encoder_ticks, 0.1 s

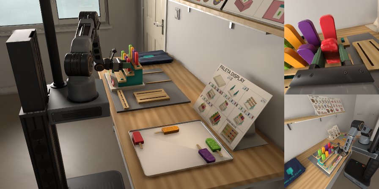R joints -73 54 107 -105 79 -19, 371 403 175, 100 1 -9, 1 -100 0, 39. Torso joints 579. Base. Camera 67 -1210 775, 21 87 -45, 97 -25 -1
1219,2663,3260,855,2948,1836,39,579,0,0,2048

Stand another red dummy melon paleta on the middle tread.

1220,2672,3257,854,2949,1842,54,579,0,0,2048
